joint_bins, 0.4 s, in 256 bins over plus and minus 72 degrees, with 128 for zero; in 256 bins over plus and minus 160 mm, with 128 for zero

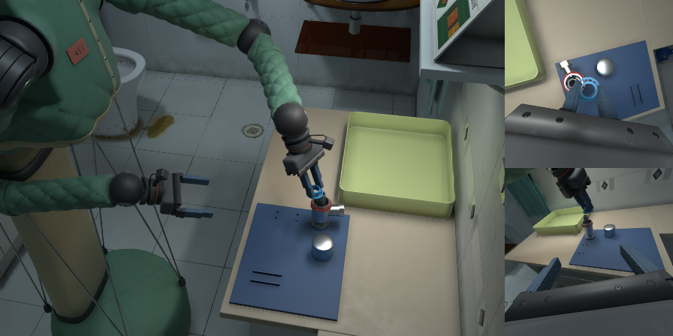R joints -37 -3 -7 141 -158 36 -30, 456 -115 965, 90 32 -31, 34 -94 0, 110. L joints 51 29 -71 108 -139 79 43, 732 -28 961, 36 -21 -91, -47 -88 1, 30. Torso joints 851. Camera 821 -1106 2050, -17 71 -69, 98 20 -3

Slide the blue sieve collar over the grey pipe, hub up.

128 128 128 128 128 128 128 255 128 131 128 127 127 127 131 65 127
